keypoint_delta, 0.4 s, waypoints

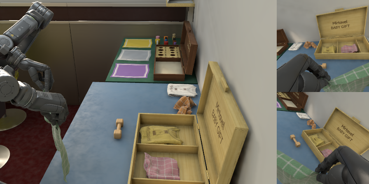R -263 475 710, -1 97 22, 89 -10 45, 0, tips 14 37 125, 25 49 125, 7 51 127, -10 43 56, -22 42 51. L -363 474 919, 25 90 -36, -92 10 -39, 0, tips 16 -46 124, 25 -50 126, 6 -49 125, -10 -43 56, -22 -42 51. Base. Camera 1561, -1 47 88, 100 1 0

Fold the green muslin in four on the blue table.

R500500500t505537482i493484492m498482489r500500500l501499500 L500500500496500499504499503t503470483i493516492m498513492r500500500l501500500 B500500500
